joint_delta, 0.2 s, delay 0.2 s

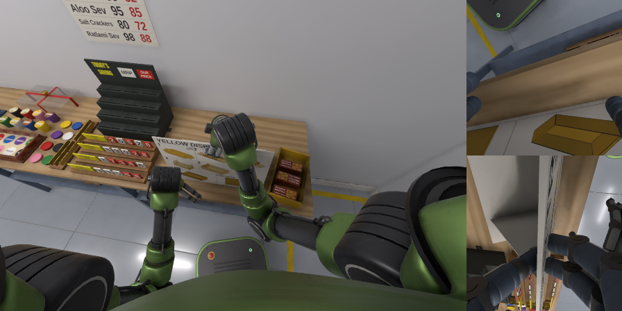R joints -36 18 141 -19 -109 -144, 438 26 280, 16 33 -93, -98 14 -12, 0, tips 0 -8 144, 12 10 146, -12 5 147. L joints -15 -13 140 -22 -101 -125, 374 153 89, 1 -24 -97, 70 69 -16, 111, tips 0 64 146, 12 -64 147, -12 -64 147. Torso joints 598. Base. Camera 101 -8 769, 52 -6 -85, -12 -99 0

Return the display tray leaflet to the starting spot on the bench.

R526512479526497500500t500516492i500484492m500482490 L500501500500500500499t500500500i500500501m500500500 B500500500
